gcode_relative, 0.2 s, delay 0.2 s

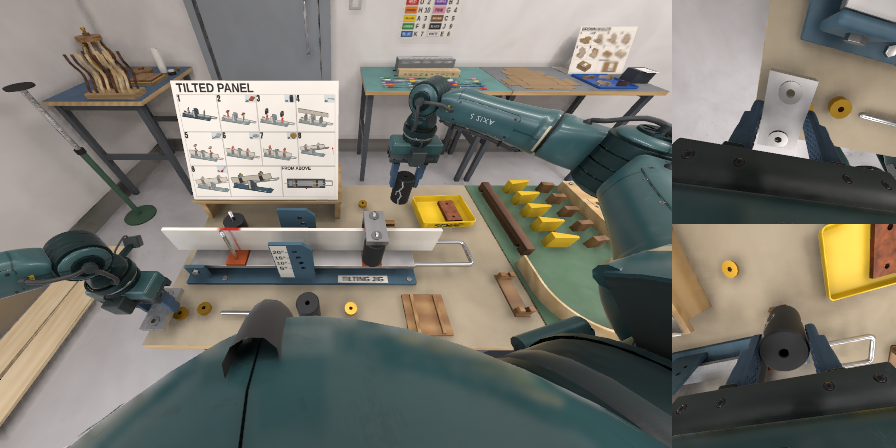R 517 -316 177, 1 1 -100, -26 -96 -1, 50. L 390 308 53, 1 0 -100, -26 -97 0, 48. Base. Head -15 49. Camera 105 -20 549, 64 -17 -75, -26 -97 0

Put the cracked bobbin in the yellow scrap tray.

T1 G91 G1 X4.1 Y-43.4 Z-21.0 A0.0 B0.0 C0.0 S30.3
T2 G91 G1 X0.0 Y0.0 Z0.0 A0.0 B0.0 C0.0 S30.1
